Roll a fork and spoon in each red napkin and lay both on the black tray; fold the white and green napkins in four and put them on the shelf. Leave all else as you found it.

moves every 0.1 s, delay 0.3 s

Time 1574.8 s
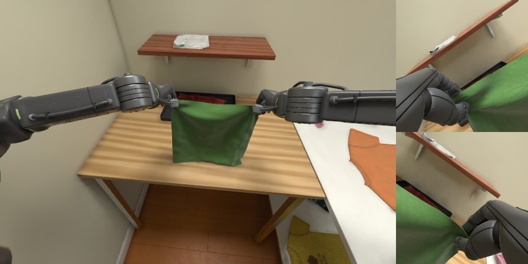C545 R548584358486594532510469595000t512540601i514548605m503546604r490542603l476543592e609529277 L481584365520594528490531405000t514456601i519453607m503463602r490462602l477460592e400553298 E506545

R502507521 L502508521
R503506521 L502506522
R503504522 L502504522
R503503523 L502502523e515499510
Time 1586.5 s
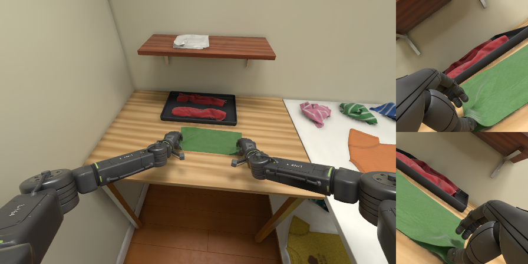C545 R547648372487589544509457590023t513522605i517557605m503558605r490558602l477559592e597583285 L480648381522589540491543410024t512479604i517443605m503442605r490442602l477441592e415595294 E506545

R500499485495500500500t500496500i500503500m500503500r500503500l500503500e505492500 L498499486495500501500t500503500i500497500m500498500r500497500l500497500
R499499483495500500500t500498500m500502500e505492500 L497499484496500500500i500498500m500498500
R499496482496500500500t500497500i500503500m500503500r500503500l500503500e507491498 L497496483496500500500t500503500i500498500m500498500r500497500l500497500
R499493481497500500500r500502500e509492496 L496493481496500500500t500503500i500498500m500498500
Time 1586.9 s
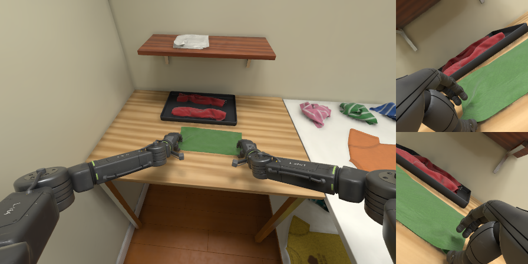C545 R547648369486591538510463592030t512518605i517561605m503561605r490561602l477563592e599581284 L479648378521591535490537408031t512482604i518439605m503438605r489438603l477437592e414593294 E506545

R500488480497500501500t500496500i500503500m500503500r500503500l500503500e511490495 L497488480t501503500i500497500m500497500r500497500l500497500
R500484480497500501500t500498500l500502500 L497485479497500500500
R500480480497500500500t500496500i500503500m500503500r500503500l500503500 L497480477497500500500t500503500i500497500m500497500r500497500l500497500e484485497
R500478481497500500500t500498500i500502500 L496477477497500501500
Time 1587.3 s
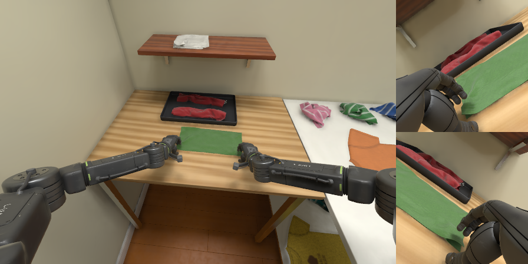C545 R547647363486593534510467594036t512515605i518564605m503564605r490564602l477566592e601578284 L478647372521593530491533406037t512485604i518436605m503436605r489435603l477434592e410591293 E506545

R499477484497500500500t500497500i500503500m500503500r500503500l500503500 L496476478497501501500t500503500i500497500m500497500r500497500l500498500
R500479487497500501500 L496479480497501500500m500498500
R500485492 L498485487l500499500
L499492493499500500500
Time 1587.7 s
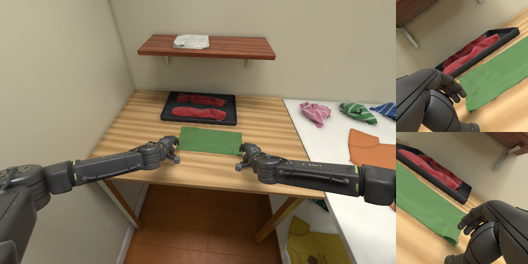C545 R547640356486594531510470595042t512512605i518567605m503567605r490567602l477569592e606573281 L477640365520594528491530405043t512488604i518433605m503433605r489432603l477430592e404586292 E506545

hold
hold
hold
R496499497499496499500 L499499498
